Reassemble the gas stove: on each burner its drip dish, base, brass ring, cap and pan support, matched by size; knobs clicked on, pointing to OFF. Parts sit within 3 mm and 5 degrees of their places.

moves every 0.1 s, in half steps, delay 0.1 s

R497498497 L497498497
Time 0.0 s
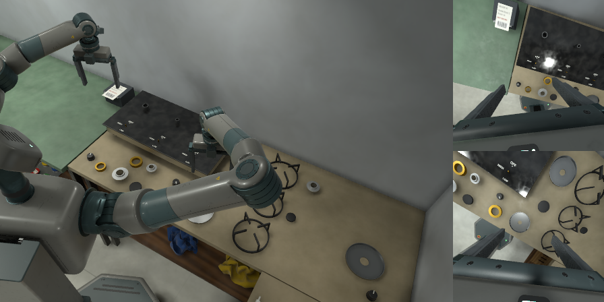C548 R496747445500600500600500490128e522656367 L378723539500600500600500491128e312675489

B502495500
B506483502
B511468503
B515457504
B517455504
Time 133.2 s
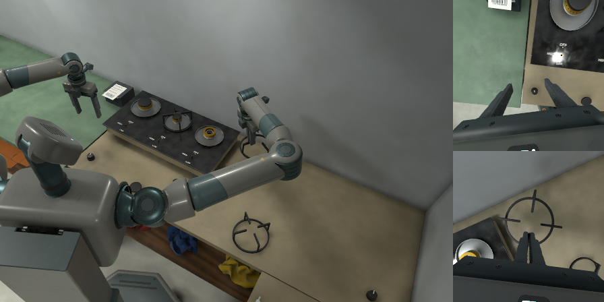C548 R536768506515599508548500412006e552695419 L355764539500600500597500475087e286696488

R373446563502462499500e451454585
R370452563502460499500e446462586
R369458564500460500500e441466588
R369460564501460502500e435468590
R369466564500462500500e429470590
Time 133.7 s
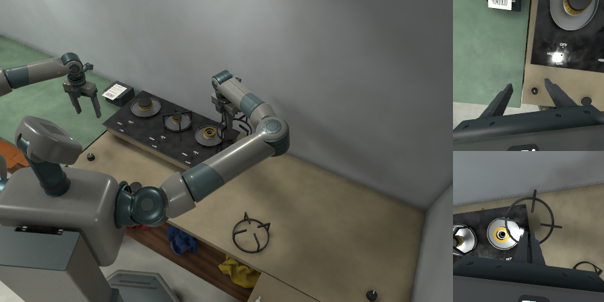C548 R511757519512599512571499429006e542687436 L355765539500600500597500475087e286696488

R366468564503462500500e426478590
R366474564502460499500e421482589
R366478564503460500500e416486587
R366482564503460500500e411490587
R365486565503460500500e405492583
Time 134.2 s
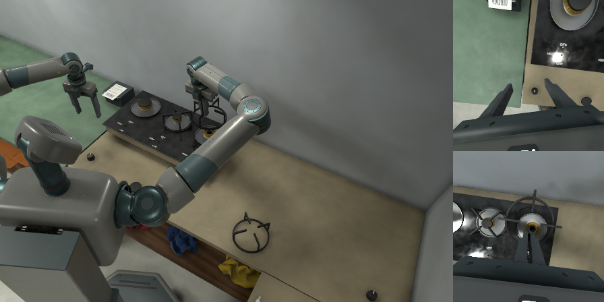C548 R481752535508599515589500454006e524681457 L355765539500600500597500475087e286696488

R365488565502460499500e400500583
R366492567502460499500e394502580
R366498564500460500500e392512576
R366500564501460502500e388514572
R366504564503460500500e384520567
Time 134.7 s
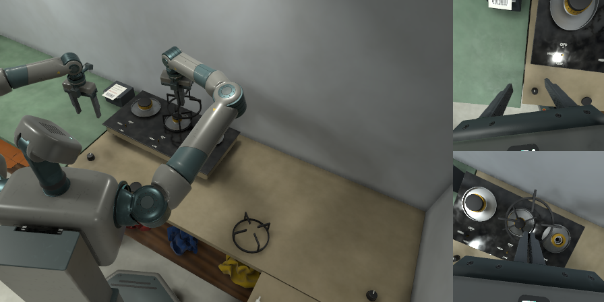C548 R454751549504599516598499481006e503681473 L354765539500600500597500475087e286696488

R366508564503460500500e378522562
R368514563503460500500
R371520560503460500500
R379524558503462500500
R393528552503468500500
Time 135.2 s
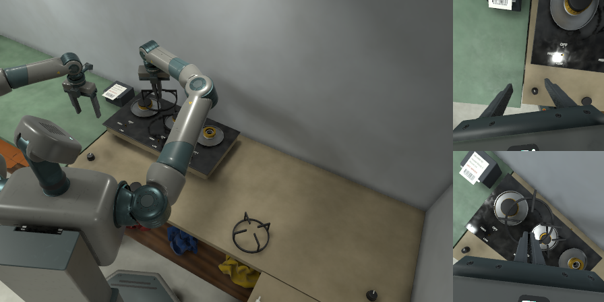C548 R426754562498599516600500510006e478686484 L354765539500600500597500475087e285696488

R418528539503476500500
R444524526503482500500
R469518513
R485512507
hold
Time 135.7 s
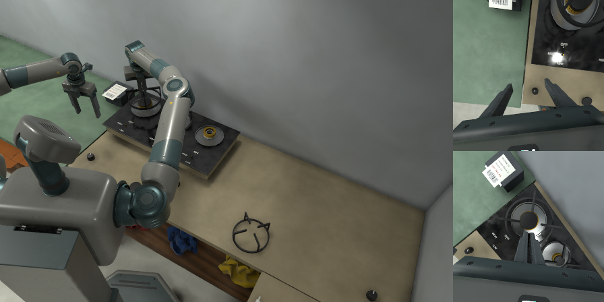C548 R412759569496599516597500525006e464692488 L354765539500600500597500475087e285696488

hold
hold
hold
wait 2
R503496495
R506496495
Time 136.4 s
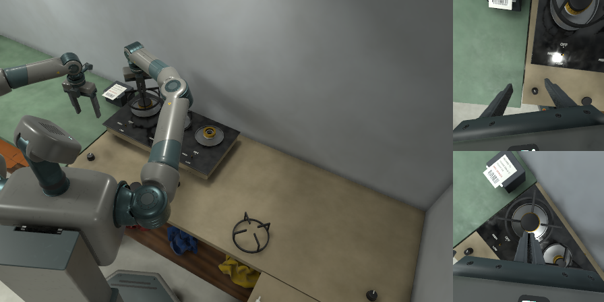C548 R411761570496599516597500525006e463693488 L354765539500600500597500475087e285696488

hold
hold
hold
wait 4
R503516497503498500500
R503536497
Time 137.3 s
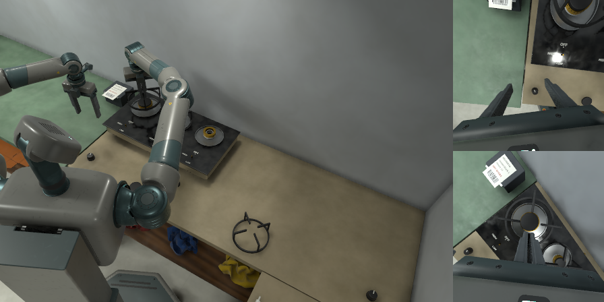C548 R412761570496599516597500525006e464693488 L354765539500600500597500475087e285696488

R504556499
R504562499
R503556497
R502546496
R502528496
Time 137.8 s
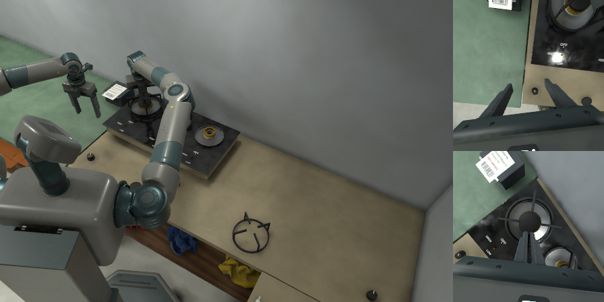C548 R412772570496598517597500526006e465698489 L354765539500600500597500475087e285696488

R502516496
hold
hold
hold
hold
R500498497500500500517
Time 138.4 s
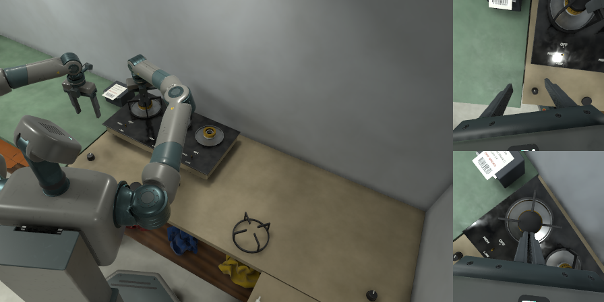C548 R412775570496598517597500526006e465701489 L354765539500600500597500475087e285696488

hold
hold
hold
R502496496
R503482497
R503468495
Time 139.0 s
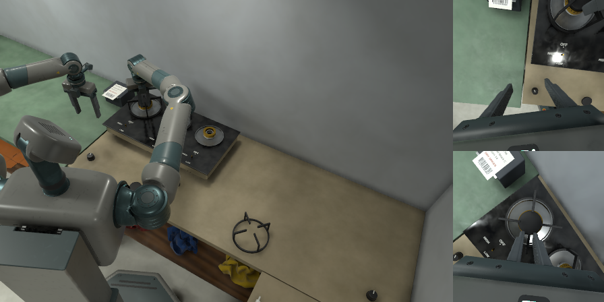C548 R412775570496599517597500526023e465701489 L354765539500600500597500475087e285696488

R502462483
R502466465498502501500
R501474432497506500500
R501480401494508499510e558462483
R502490374493510498500
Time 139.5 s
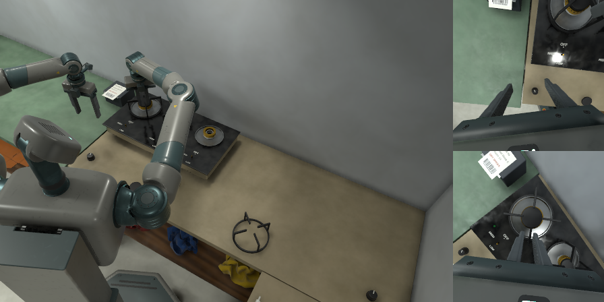C548 R412769564496599516597500524023e469696488 L354765539500600500597500475087e285696488

R502498361492510499517
R502508355492510499500
R502514355492510499511
R502524355492510499500
R501530357492510499511e540494485
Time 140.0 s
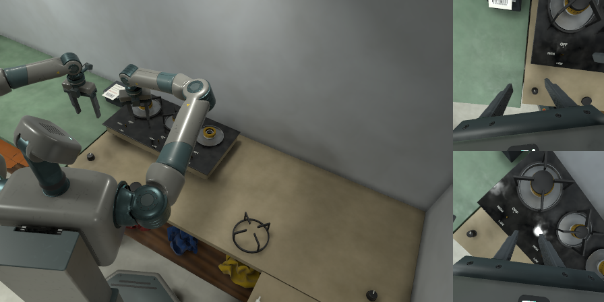C548 R412770536498599513598500517055e483689483 L354765539500600500597500475087e285696488

R499538358492510499500e532502489
R499544361490510500511e525508492
R499554364490510500500e516516497
R500560368490510500500e513522500
R499568371492508499500
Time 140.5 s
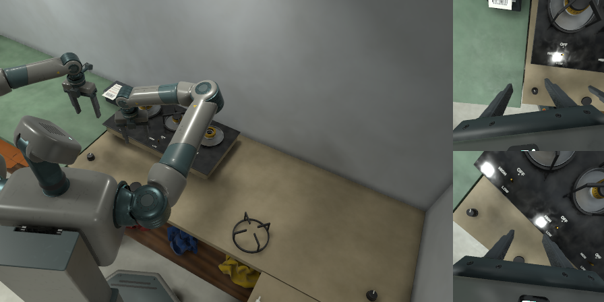C548 R412780506499600507600500510077e491689481 L354764539500600500597500475087e286696488

R499572373492508499500
R499576376492508499500
R498578382493508501500
R499574389493508501500e492552512
R499564402494506499500e485544513
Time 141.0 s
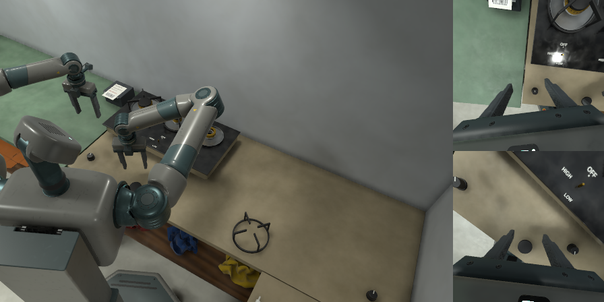C548 R411794484500600503600500504077e491696482 L354765539500600500597500475087e286696488

R502546421494506499500e486536509
R500528440
R500516459
R500508474
R500502484
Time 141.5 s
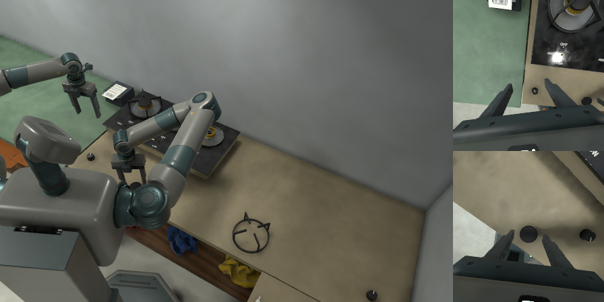C548 R411802470500600500600500501077e488703484 L354765539500600500597500475087e286696488

hold
R502498496
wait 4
R500500500
hold
hold
hold
R501508502500502500500
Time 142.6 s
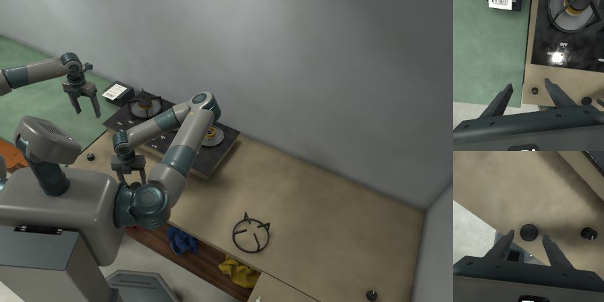C548 R411803469500600500600500501077e488704484 L354765539500600500597500475087e286696488

R501516504
R501524504
R500526500500500500490
R500522497
R500514497
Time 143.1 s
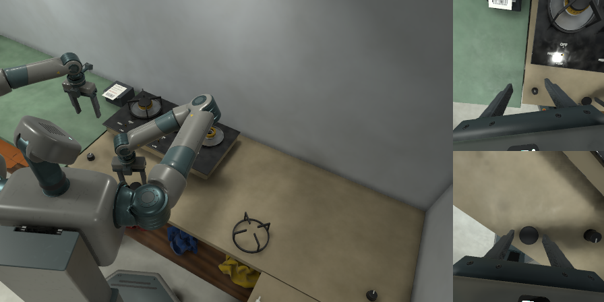C548 R411807470500600500600500500067e488706484 L354765539500600500597500475087e286696488

hold
R502502499
hold
R502500499500500500460
R502500499500500500460
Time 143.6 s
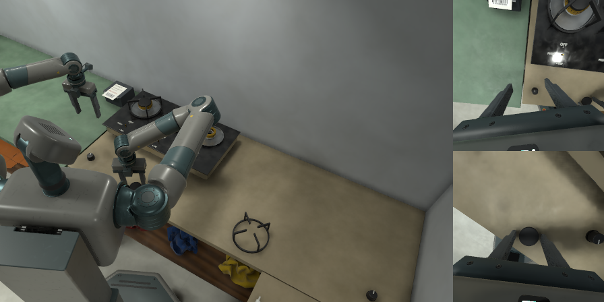C548 R411808470500600500600500500054e488708484 L354765539500600500597500475087e286696488

R500498497500500500490
R500498497500500500490
R500498497500500500490
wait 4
R507484502
R515466509
R536440525
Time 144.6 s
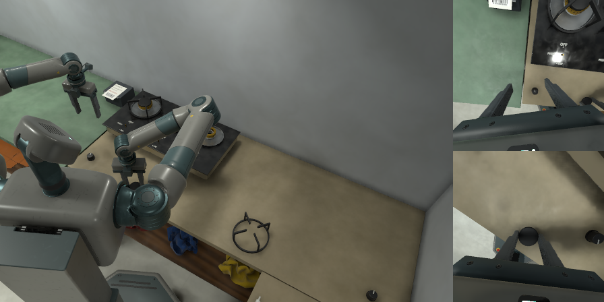C548 R412807471500600500600500500053e489707484 L354765539500600500597500475087e286696488

R556424539
R576414554e585428453
R586414564e593430443
R593416568
R598422572
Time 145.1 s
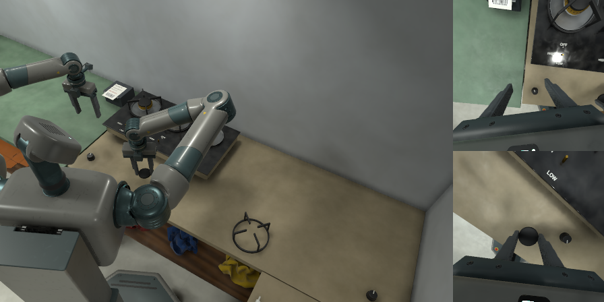C548 R424792480500600500600500500053e501696477 L354765539500600500597500475087e286696488

R601428575
R605434577
R606442578e563480445
R608448580e554484450
R610458580
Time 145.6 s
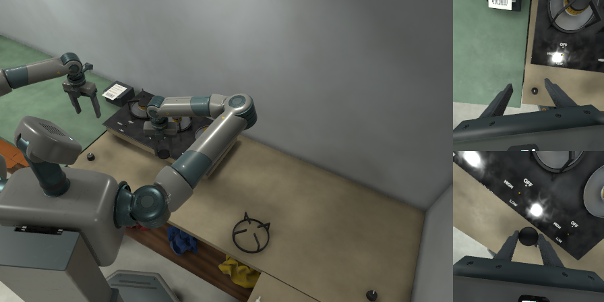C548 R445779496500600499600500501053e519689464 L354764539500600500597500475087e286696488

R612464582
R613472583
R614478585
R614486585e517512486
R613494583e509514495
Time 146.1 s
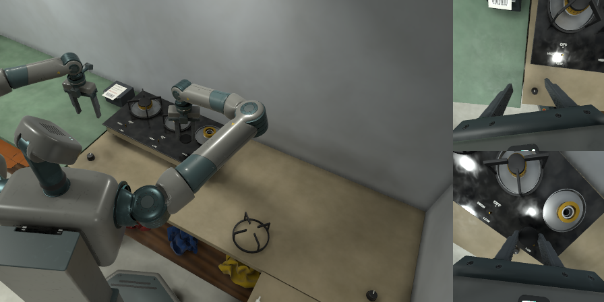C548 R468772513500600499600500501053e528689456 L355765539500600500597500475087e286696488

R606502578e501516504
R594508570e498518507
R574508555
R553508539
R533504524
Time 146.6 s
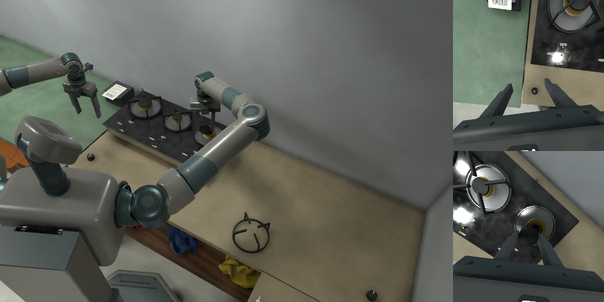C548 R488773528499600499600501501053e529692455 L355765539500600500597500475087e286696488

R519502513
R509500508
hold
R500498500
hold
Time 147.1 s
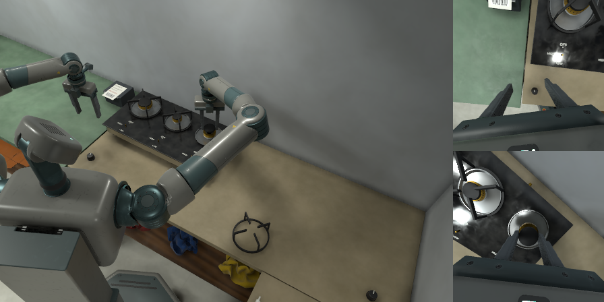C548 R492774531500600500600500501053e529693455 L355764539500600500597500475087e286696488

hold
hold
R497496497
hold
R495496497
R497496497
R497496497
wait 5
R500506500
R501514502
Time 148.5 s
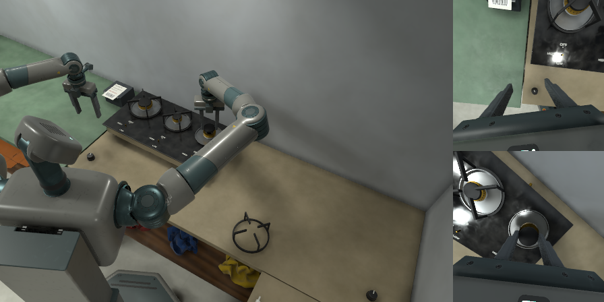C548 R491774531500600500600500500053e529693455 L355765539500600500597500475087e286696488

R500520500
R500520500
R500516497
R499512496
hold
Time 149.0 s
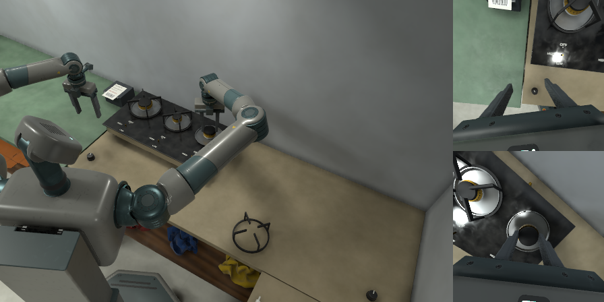C548 R492778531500600500600500500053e529695456 L355765539500600500597500475087e286696488

hold
hold
R499498498501500502517
hold
hold
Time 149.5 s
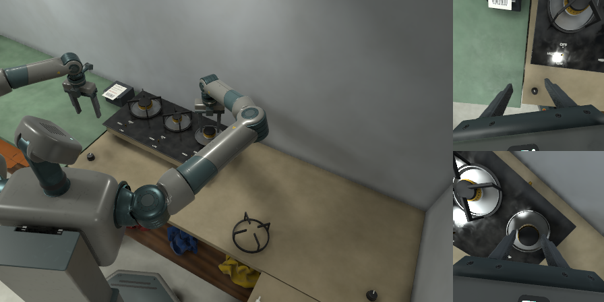C548 R492779531500600500600500500070e529695456 L355764539500600500597500475087e286696488

hold
R499494498
R501484494
R503470487500504500500
R515464462500512500500
R529466435500520500500e537478451
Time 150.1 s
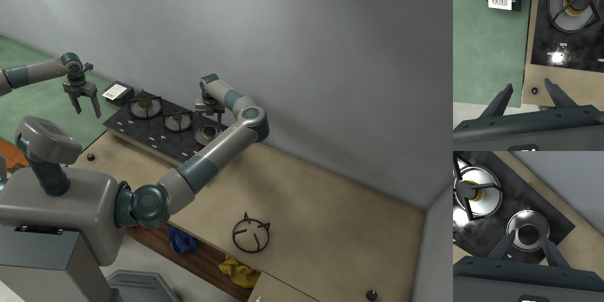C548 R492777531499600500600501500070e530695455 L355765539500600500597500475087e286696488

R543476405500528500500e558486423
R552486384500536500491e569494404
R558496372499540498500
R558504369499540498494
R558508369497540500500
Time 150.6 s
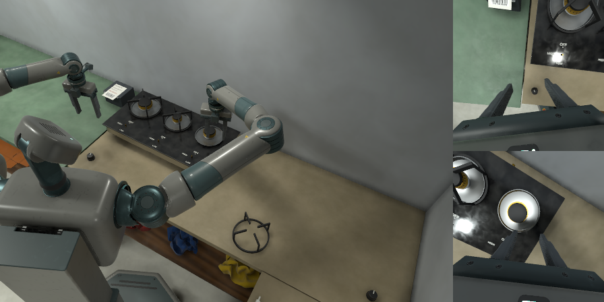C548 R500773513500600501598500480061e542692439 L355764539500600500597500475087e286696488

R558512369498540501494
R558516369498542501500
R558518369500542500494
R558520369499540498500
R556522370497540500494
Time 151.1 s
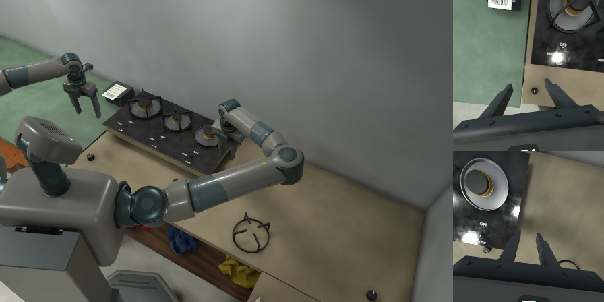C548 R513776487500600501588501453042e555700412 L355764539500600500597500475087e286696488

R556524370497540500500
R555524372498540501495
R556526370500540500500
R556526370500540500500e491570354
R556526370499540498500e483576353
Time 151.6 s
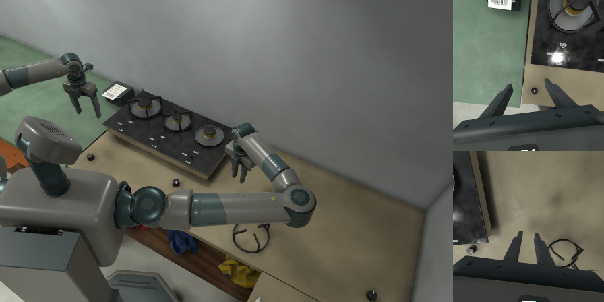C548 R525781461500600501571501430031e559712382 L355764539500600500597500475087e286696488

R555526372497540500500
R555526372497540500500
R555524372497540500500e453566365
R551520380499538498500e448558374
R546516392499534498500e451532387
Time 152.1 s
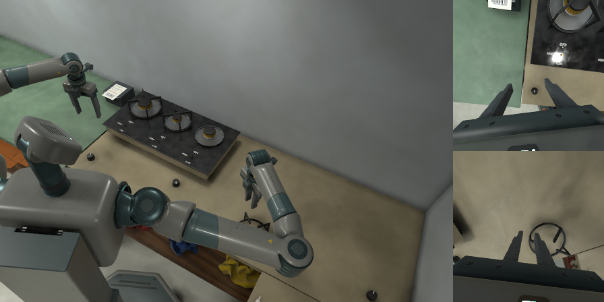C548 R537787434500600500549501413031e553727351 L355764539500600500597500475087e286696488

R536512415499526498500e462504417
R527508439499518498500e474490444
R517504460499512498500
R511502475
R504500486500504500500
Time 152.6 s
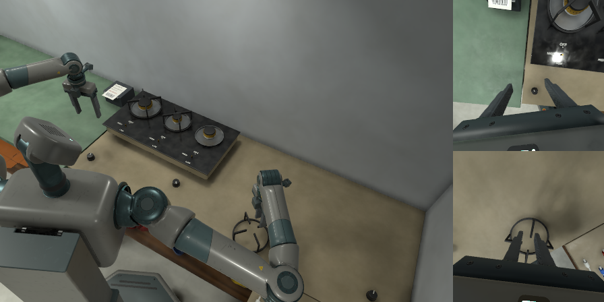C548 R544789418500600500532500405031e545731333 L355764539500600500597500475087e286696488

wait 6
R497498500
hold
hold
R499510498
R500522500
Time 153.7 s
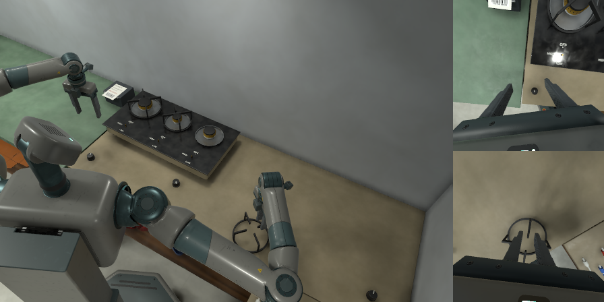C548 R545790416500600500530500405031e544731332 L355764539500600500597500475087e286696488

R500532500
R499530498500500500489
R499524498e500506500
R499516498
hold
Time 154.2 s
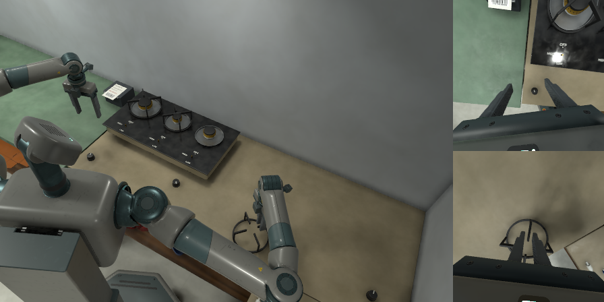C548 R545795417500600500530500405020e544731332 L355764539500600500597500475087e286696488

hold
hold
R497498497500500500480
hold
hold
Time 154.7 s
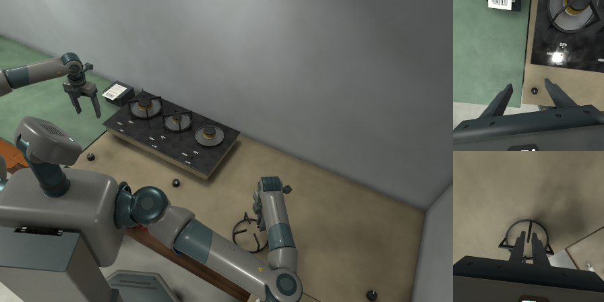C548 R545797417500600500530500405005e544732332 L355764539500600500597500475087e286696488

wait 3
R497498500
R497496500 L499498496
R495486507 L511500488
R492472515 L529502479
R482454541 L559512462500498500500
R472442567e542476579 L585524445500498500495
